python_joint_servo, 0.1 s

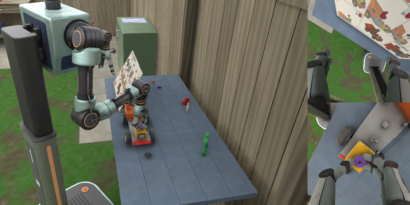R joints -16 5 118 5 -101 -9, 327 -254 915, 1 0 -100, 98 20 1, 16, tips 0 -17 144, 12 17 145, -12 17 146. L joints 20 16 88 15 -108 89, 515 335 990, 0 0 -100, 0 -100 0, 126, tips 0 75 145, 12 -74 147, -12 -74 147. Torso joints 883. Base. Camera -454 -1174 1778, 59 62 -51, 74 -67 4
right.servo_j([-0.285, 0.083, 2.053, 0.080, -1.760, -0.159])
right.gripper.move(0.016)
right.move_thumb(0.000, -0.017, 0.144)
right.move_index(0.012, 0.017, 0.145)
right.move_middle(-0.012, 0.017, 0.146)
left.servo_j([0.352, 0.273, 1.540, 0.269, -1.892, 1.561])
left.gripper.move(0.126)
left.move_thumb(0.000, 0.075, 0.145)
left.move_index(0.012, -0.074, 0.147)
left.move_middle(-0.012, -0.074, 0.147)
torso.move(0.883)
base.move(0.000, 0.000, 0.000)

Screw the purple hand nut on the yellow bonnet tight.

right.servo_j([-0.282, 0.075, 2.043, 0.070, -1.755, 0.307])
right.gripper.move(0.002)
right.move_thumb(0.000, 0.011, 0.129)
right.move_index(0.012, -0.005, 0.136)
right.move_middle(-0.012, -0.006, 0.135)
left.servo_j([0.353, 0.271, 1.537, 0.267, -1.892, 1.560])
